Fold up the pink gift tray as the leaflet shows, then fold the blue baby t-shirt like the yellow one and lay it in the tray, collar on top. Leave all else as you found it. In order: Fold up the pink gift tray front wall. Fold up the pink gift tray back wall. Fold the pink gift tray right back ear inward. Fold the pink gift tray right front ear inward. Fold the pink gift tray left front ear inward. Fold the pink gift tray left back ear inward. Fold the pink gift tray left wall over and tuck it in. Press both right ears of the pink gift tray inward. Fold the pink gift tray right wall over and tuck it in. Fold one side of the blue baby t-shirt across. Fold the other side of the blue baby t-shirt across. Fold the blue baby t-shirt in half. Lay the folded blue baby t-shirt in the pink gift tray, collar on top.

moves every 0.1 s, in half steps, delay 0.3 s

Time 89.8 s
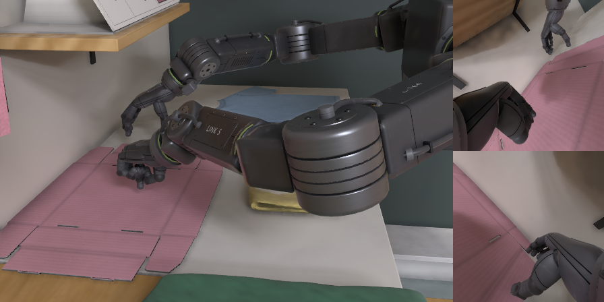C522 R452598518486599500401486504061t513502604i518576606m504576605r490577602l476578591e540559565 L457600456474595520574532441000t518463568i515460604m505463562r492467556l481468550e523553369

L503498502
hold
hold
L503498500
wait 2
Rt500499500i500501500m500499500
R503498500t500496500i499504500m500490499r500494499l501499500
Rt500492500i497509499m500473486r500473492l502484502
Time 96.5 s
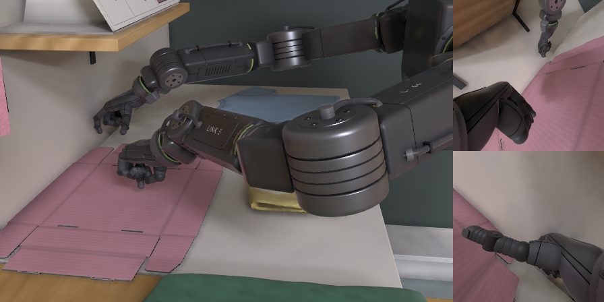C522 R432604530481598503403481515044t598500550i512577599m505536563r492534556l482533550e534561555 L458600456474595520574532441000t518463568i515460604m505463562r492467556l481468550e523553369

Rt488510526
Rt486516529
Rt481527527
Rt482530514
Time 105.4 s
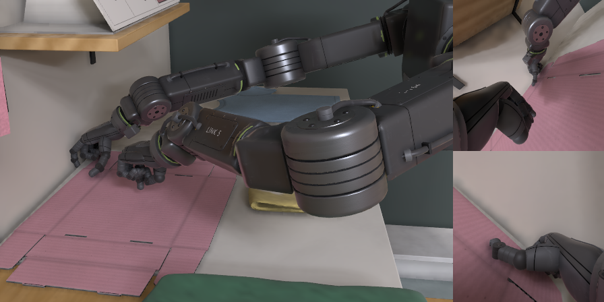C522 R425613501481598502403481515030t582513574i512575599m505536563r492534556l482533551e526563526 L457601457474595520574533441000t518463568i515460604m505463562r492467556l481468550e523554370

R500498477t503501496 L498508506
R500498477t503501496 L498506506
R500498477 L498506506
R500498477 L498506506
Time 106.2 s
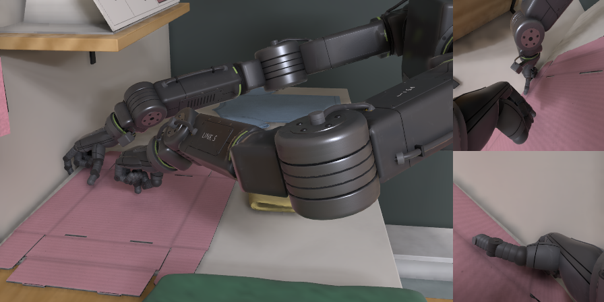C522 R424613493481598503403481515038t591505566i512575599m505536563r492534556l482533551e525562515 L456604458475595520574533441000t518463568i515460604m505463562r492467556l481468550e521555372

hold
Rt501500500
hold
Rt501501499
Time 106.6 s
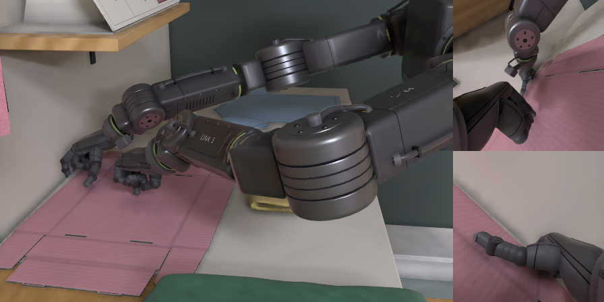C522 R424613490481598503403481515037t591506563i512575599m505536563r492534556l482533551e525561510 L455605459474595520574533441000t518463568i515460604m505463562r492467556l481468550e521556373

Rt502502497
hold
L506498492502500501500
Rt501501498 L513498480502500504500
Rt501501497 L519498469505500506500
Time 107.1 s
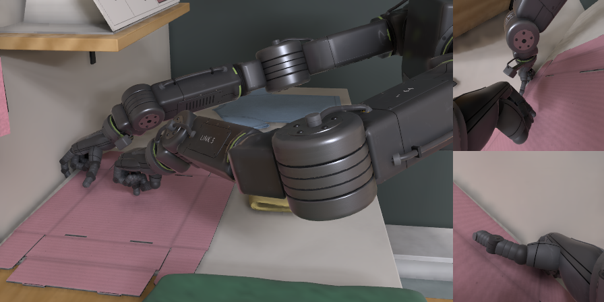C522 R423613490481598503403481515036t594508561i512575600m505536563r492534556l482533551e525561510 L455605459474595520574533441000t518463568i515460604m505463562r492467556l481468550e521556373

L521498463507500508500
Rt501501498 L523498463507500508500
L523498463507500508500
Rt501501499 L525500464507500510500
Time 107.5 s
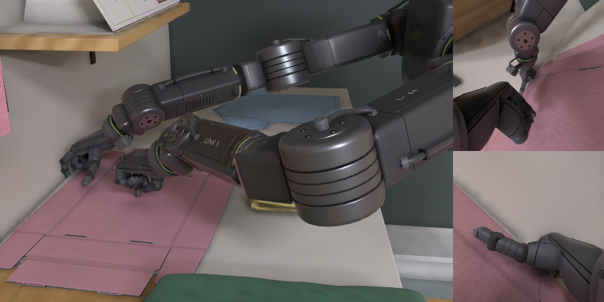C522 R423613490481598503403481515034t595509558i512575600m505536563r492534556l482533551e525561510 L457605455472593522573536442000t518463568i515460604m505463562r492467556l481468550e525557368

Rt501501498 L522498464507500510500
Rt501501497 L523500467507500510500
Rt501501497 L520500470507500508500
L518506476
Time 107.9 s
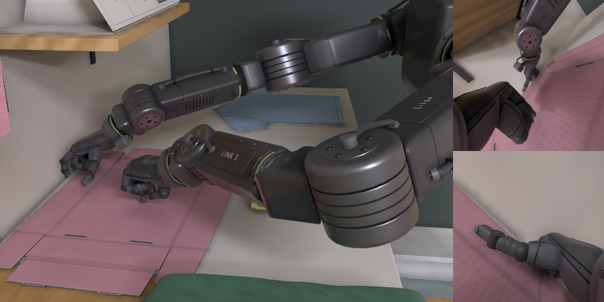C522 R423613490481598503403481515033t596510556i512575600m505536563r492534556l482533551e525561510 L461605448467591526571542444000t518463568i515460604m505463562r492467556l481468550e531559362

Rt501501498 L516512482
Rt501501498 L511514488502500501500
Rt502502496 L506512495
Rt502503494 L503510500
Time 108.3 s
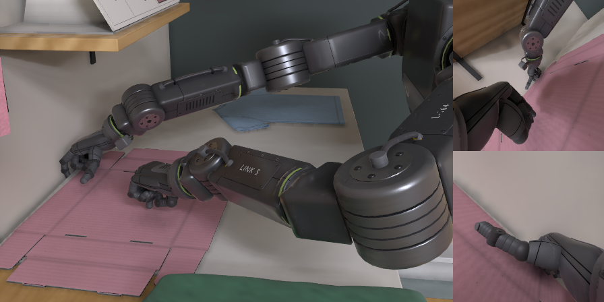C522 R424613490481598503403481515032t597511553i512575599m505536563r492534556l482533551e525561510 L463605444464589529570546445000t518463568i515460604m505463562r492467556l481468550e536561357

Rt502504493 L502506501
Rt502504492 L500504503
Rt502503493 L499502504
L497502508
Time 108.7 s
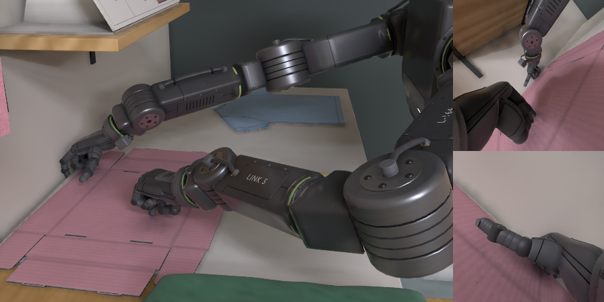C522 R424613490481598503403481515030t599513549i512575599m505536563r492534556l482533551e525561510 L464607443463588529569547445000t518463568i515460604m505463562r492467556l481468550e537562357

L493502512i499499500
L489502514
L488502516
L488502516i499497501e481496515
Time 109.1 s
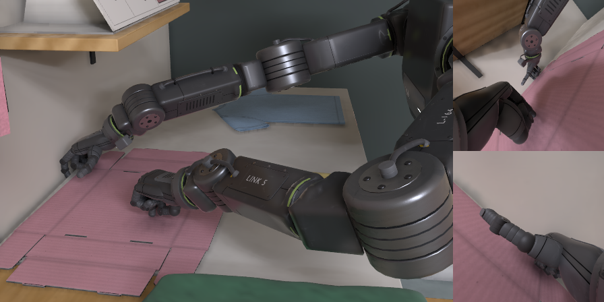C522 R424613490481598503403481515026t601517541i512575599m505536563r492534556l482533551e525561510 L464607443463588529569547445000t518463568i515461604m505463562r492467556l481468550e537562358

L488502516i499496502e485500513
L490502513i499496502e485500513
L493502510
Li499500500
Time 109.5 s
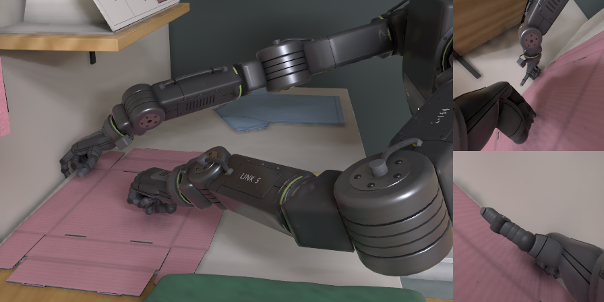C522 R424613490481598503403481515026t601517541i512575599m505536563r492534556l482533551e525561510 L462607446463588529569547445000t518463568i515461604m505463562r492467556l481468550e534562360

hold
L500500503
hold
hold
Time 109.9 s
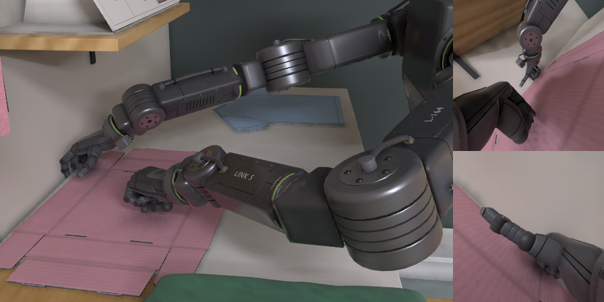C522 R424613490481598503403481515026t601517541i512575600m505536563r492534556l482533551e525561510 L460607447463588529569547445000t518463568i514460605m505463562r492467556l481468550e533562361

L503488502497496498500
L506478502493490492500i500499500
L512470501491486488500
L516468502491482486500i500501500
L522470504489482482500i500499501
L525474507487480480500
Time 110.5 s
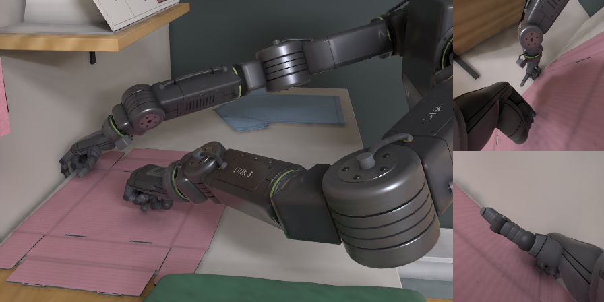C522 R424613490481598503403481515026t601517541i512575600m505536563r492534556l482533551e525561510 L461606447465590526572544447000t518463568i515460604m505463562r492467556l481468550e532560361

L531476509489480479500
L536480509489480479500
L539482512489480479500
L541488516487482480500
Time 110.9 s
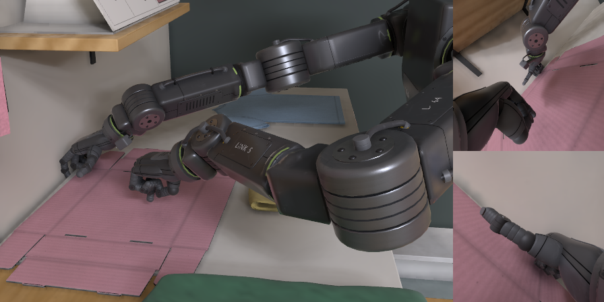C522 R424613490481598503403481515026t601517541i512575600m505536563r492534556l482533551e525561510 L464601447472594517582533453000t518463568i515461604m505463562r492467556l481468550e530556362

L539490517489484482500
L536494515491486486500
L526496509494490491500
L514496505496494495500
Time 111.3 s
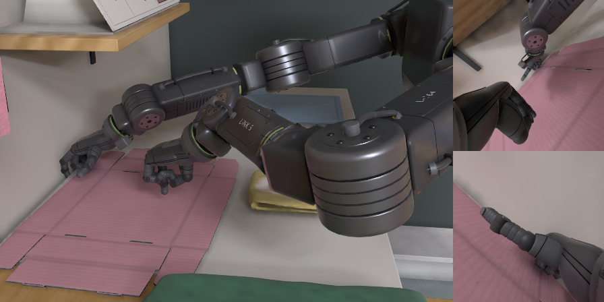C522 R424613490481598503403481515026t601517541i512575600m505536563r492534556l482533551e525561510 L471599449483598508590519462000t518463568i515461604m505463562r492467556l481468550e526555365

hold
L503498502
hold
hold
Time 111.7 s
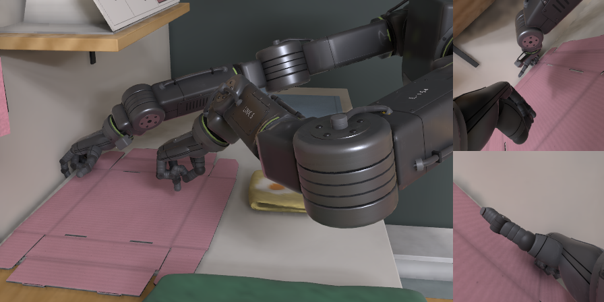C522 R424613490481598503403481515026t601517541i512575600m505536563r492534556l482533551e525561510 L474598450487599505593514465000t518463568i515461604m505463562r492467556l481468550e525554367

hold
hold
L500500503
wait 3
L503498502
Lt500499506i499491503m500500504r500500501
Lt499506523i498479504m499499517r500501511l501501504
Lt496525535i501460502m498481535r499491533l500499522
Lt495545529i502462499m498454537r498460545l497479539
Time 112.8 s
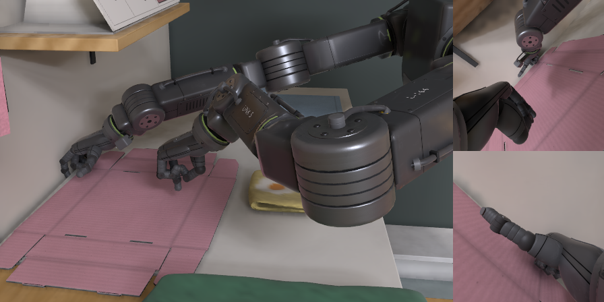C522 R424613490481598503403481515026t601517541i512575600m505536563r492534556l482533551e525561510 L474599450487599505593514465000t518463568i515461604m505463562r492467556l481468550e525555367

Lt496541515i503469497m499455525r498446535l494450532
Li503481496m500466509r499458515l495449515
Lt500510498m500483500r500479500l498464497
Lr500490498l500486496
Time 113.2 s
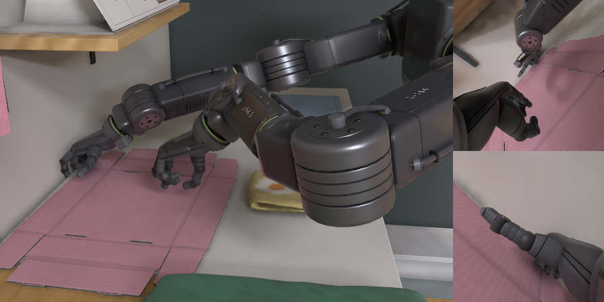C522 R424613490481598503403481515026t601517541i512575600m505536563r492534556l482533551e525561510 L475598450487599505593514465063t513500605i516422607m503427605r490435603l478450589e525555367

hold
L506500505500498500500m500499500
L512500507t500501500l500498499e495494506
L520500510500496497500r500499500
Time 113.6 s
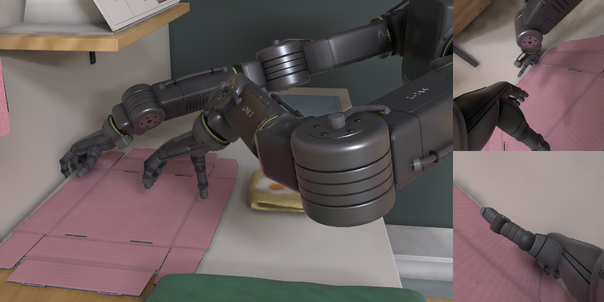C522 R424613490481598503403481515026t601517541i512575600m505536563r492534556l482533551e525561510 L475598450487599505593514465080t513510603i518411604m503411605r490412602l476414587e525555367

L522500511500494497500
L526502512498492496500
L525502514498492496500
L525504514498492496500
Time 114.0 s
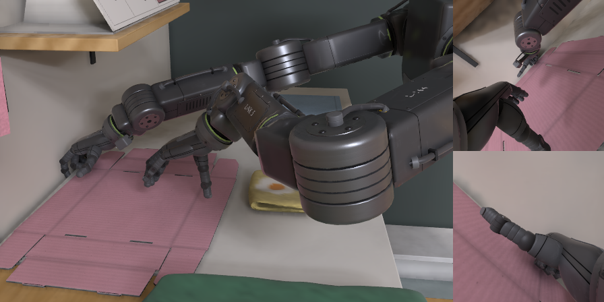C522 R424613490481598503403481515026t601517541i512575600m505536563r492534556l482533551e525560509 L477599451488599504594513467080t513511603i518411604m503411605r489410602l476412586e524554368

L525504514498492496500e487496518
L523506515498492496500e485492516
L522506514498492496500e485488516
L518508513498492496500e485492519
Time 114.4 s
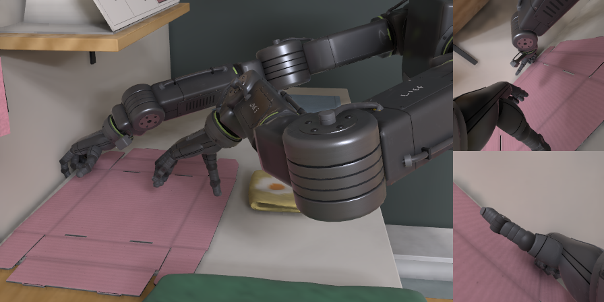C522 R424613490481598503403481515026t601517541i512575599m505536563r492534556l482533551e525560509 L481599453490599503595511472080t513511603i518411604m503411605r489410602l476412586e522554370

L516510512498492496500e485490519
L513510512500494497500e487488518
L512510511500494497500e488488516
L510510510500496497500e489488514
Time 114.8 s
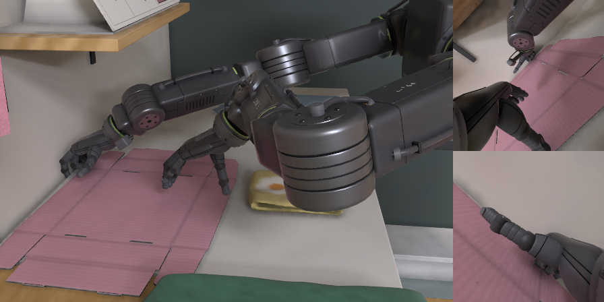C522 R424613490481598503403481515026t601517541i512575600m505536563r492534556l482533551e525561510 L484601455492600502597508476080t513511603i518411604m503411605r489410602l476412586e520553373

L508512509e492492511
L506508505500500497500e495492506
hold
hold
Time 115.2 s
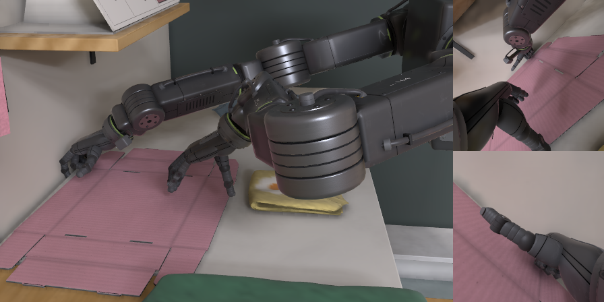C522 R424613490481598503403481515026t601517541i512575600m505536563r492534556l482533551e525561510 L485603457493600502597507479080t513511603i518411604m503411605r489410602l476412586e518551376

L502500501
hold
hold
L502506501
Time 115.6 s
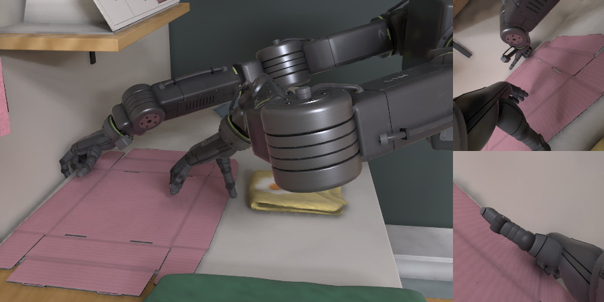C522 R424613490481598503403481515026t601517541i512575600m505536563r492534556l482533551e525561509 L486604457494600502597506478080t513511603i518411604m503411605r489410602l476412586e518550376

L499512502e496494505
L499516502e495492506
L498514503e494488508
L498512503
L496508502
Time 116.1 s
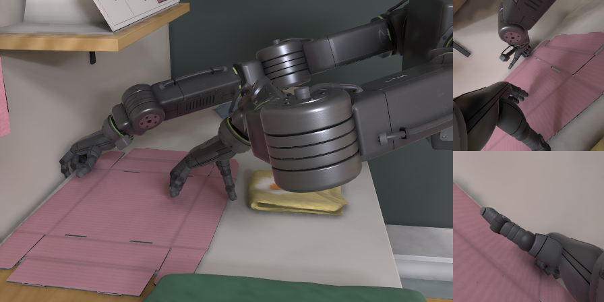C522 R424613490481598503403481515026t601517541i512575600m505536563r492534556l482533551e525561509 L485605457494600502597506479080t513511603i518411604m503411605r489410602l476412586e518550376

L490504503
L488502503
L485500503
L485498503
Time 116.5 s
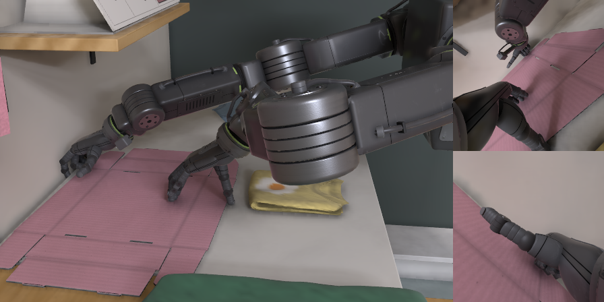C522 R424613490481598503403481515026t601517541i512575600m505536563r492534556l482533551e525561510 L484607457494600501597506478080t513511603i518411604m503411605r489410602l476412586e517549377

L485498503
L485498503
L488498503t500498500
L490498503t500498501
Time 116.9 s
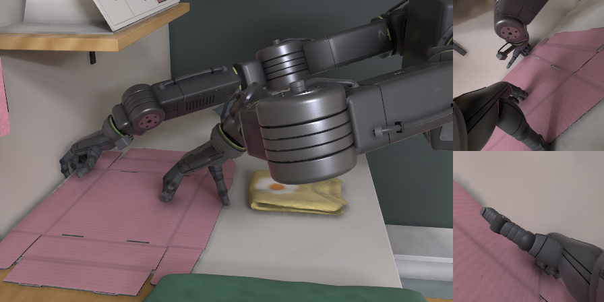C522 R424613490481598503403481515026t601517541i512575600m505536563r492534556l482533551e525561510 L482607458495600502597506478080t513512603i518411604m503411605r489410602l476412586e517549378

L493498502
L495500504
hold
L499500502
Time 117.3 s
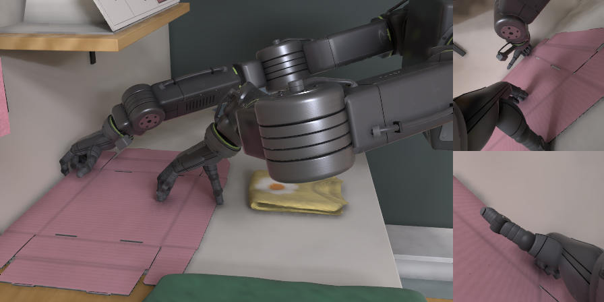C522 R424613490481598503403481515026t601517541i512575600m505536563r492534556l482533551e525561510 L479607458494600502597506478080t513511603i518411604m503411605r489410602l476412586e516549378

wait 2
Lt500498501
hold
L499498502t500497501
hold
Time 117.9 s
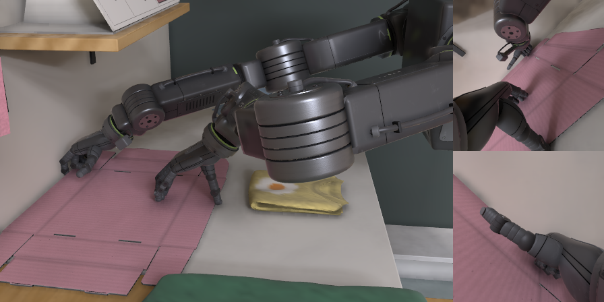C522 R424613490481598503403481515026t601517541i512575600m505536563r492534556l482533551e525561510 L479607458494600502597506478080t513511603i518411604m503411605r489410602l476412586e516549379

L496500502
L496500502
L496502502498500496500
L498502503498500493500t500496501
R506496502 L498504503499500492500
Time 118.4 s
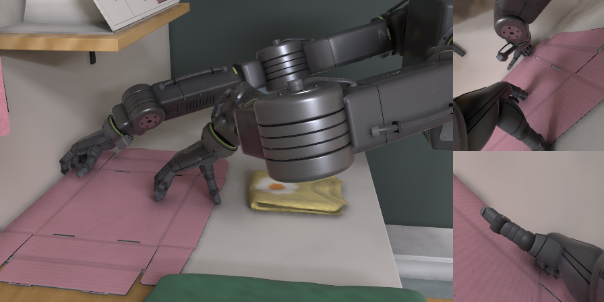C522 R424613490481598503403481515026t601517541i512575600m505536563r492534556l482533551e525561509 L478607458494600502597506478080t513512603i518411604m503411605r489410602l476412586e516549379

L499506502499500492500
R506494502 Lt500496501
R507492500 Lm501498501
R507488500
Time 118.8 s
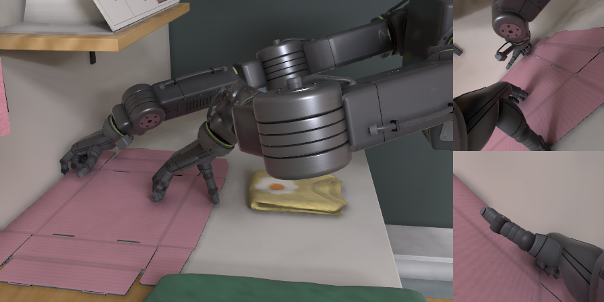C522 R424613490481598503403481515027t601517541i512576600m505536563r492534556l482533551e525561510 L478607458498600501598502479080t513510603i518411604m503411605r489410602l476412586e516548380

R507486500 Lt500499500
R507484500 Lm501497501
R508482499 Lt500501500
R509482502 Lm501496501
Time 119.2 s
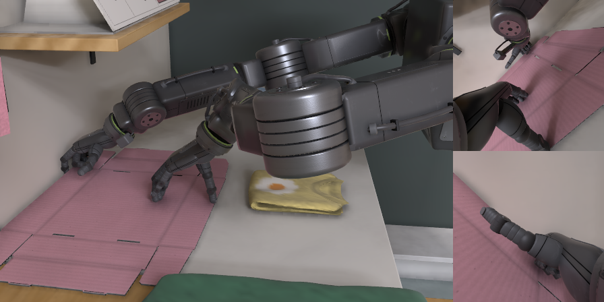C522 R425612490481598503403481515028t601517541i512579599m505536563r492534556l482533551e525561513 L478607458498600501598502479080t513508604i518411604m503412605r489410602l476412586e516548380

R509480502e496492522 Lt500502500
R508480499e495486519
R508480499 Lt500501500m501495500
R508480499 Lm501494500
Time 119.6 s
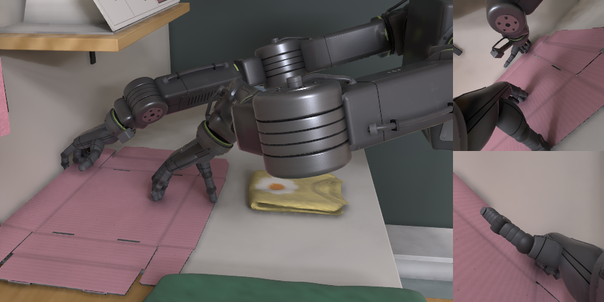C522 R425610490481598503403481515029t601517541i512582599m505536563r492534556l482533551e525561517 L478607458498600501598502479080t513509604i518411604m503412605r489410602l476412586e516548379

R508482499
Lm501493500
R506492499
Lm501492500
